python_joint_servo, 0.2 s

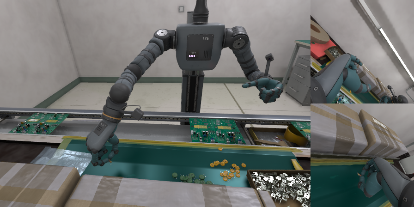R joints 61 29 -41 52 25 -73 48, 625 -322 38, -2 5 -100, 80 -60 -4, 0, tips 18 37 106, 20 53 107, 7 45 63, -10 42 56, -22 41 51. L joints -24 34 10 133 65 -11 60, 417 166 202, 51 -85 7, -85 -52 -10, 47, tips 15 -4 124, 15 -88 125, 6 -44 74, -10 -40 67, -21 -39 60. Torso joints 649. Camera 963 -113 447, -86 -12 -49, -12 99 -4
right.servo_j([1.070, 0.506, -0.712, 0.908, 0.435, -1.277, 0.843])
right.gripper.move(0.000)
right.move_thumb(0.018, 0.037, 0.106)
right.move_index(0.020, 0.053, 0.107)
right.move_middle(0.007, 0.045, 0.063)
right.move_ring(-0.010, 0.042, 0.056)
right.move_little(-0.022, 0.041, 0.051)
left.servo_j([-0.425, 0.586, 0.177, 2.326, 1.132, -0.198, 1.054])
left.gripper.move(0.047)
left.move_thumb(0.015, -0.004, 0.124)
left.move_index(0.015, -0.088, 0.125)
left.move_middle(0.006, -0.044, 0.074)
left.move_ring(-0.010, -0.040, 0.067)
left.move_little(-0.021, -0.039, 0.060)
torso.move(0.649)

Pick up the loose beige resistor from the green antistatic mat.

right.servo_j([1.057, 0.540, -0.660, 1.015, 0.531, -1.359, 0.799])
right.move_thumb(0.019, 0.041, 0.104)
right.move_index(0.020, 0.051, 0.106)
right.move_little(-0.021, 0.041, 0.051)
left.servo_j([-0.268, 0.648, 0.049, 2.271, 1.099, -0.232, 1.005])
left.gripper.move(0.029)
left.move_thumb(0.015, -0.018, 0.124)
left.move_index(0.015, -0.075, 0.125)
left.move_middle(0.006, -0.044, 0.075)
left.move_ring(-0.011, -0.040, 0.067)
